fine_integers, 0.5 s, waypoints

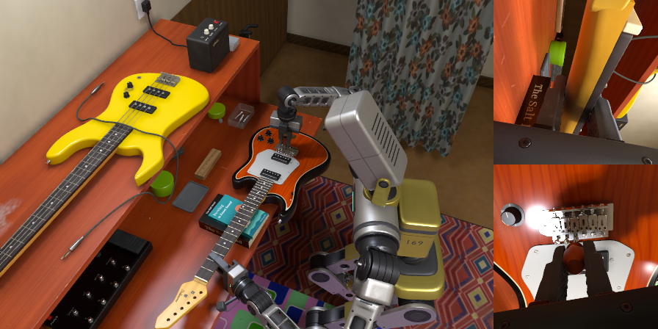R 345 -375 109, 2 5 -100, -98 19 -1, 17. L 518 145 85, 78 -63 -1, -3 -5 100, 22. Base. Camera 263 916 1368, 12 -67 -73, -99 -15 -3
34490,-37540,10876,-19705,23861,492,1741,51807,14468,8535,14924,6619,7394,2210,0,0,0

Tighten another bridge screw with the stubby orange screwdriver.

34444,-37581,10893,-29604,8797,12,988,51807,14501,8135,14905,6658,7352,0,-16,-5,3
